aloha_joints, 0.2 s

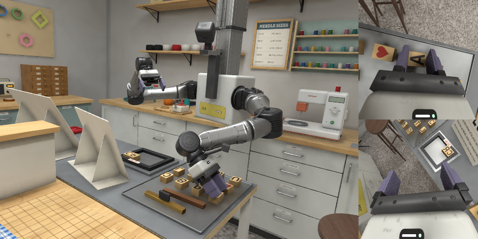R joints 77 32 -48 113 -83 76 2, 471 -36 307, 11 77 -63, 98 -20 -8, 94. L joints 82 50 -94 72 -125 109 129, 568 524 42, -24 66 -71, 94 34 0, 41. Torso joints 272. Base. Camera 1122 1004 409, -61 -77 -20, -79 61 6
[1.431, 0.870, -1.643, 1.249, -2.183, 1.896, 2.260, 0.43, 1.352, 0.564, -0.829, 1.967, -1.445, 1.327, 0.042, 1.00, 0.272, 0.000, 0.000, 0.000]

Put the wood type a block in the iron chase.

[1.454, 0.878, -1.637, 1.263, -2.181, 1.920, 2.248, 0.32, 1.352, 0.564, -0.829, 1.967, -1.446, 1.327, 0.042, 1.00, 0.272, 0.000, 0.000, 0.000]
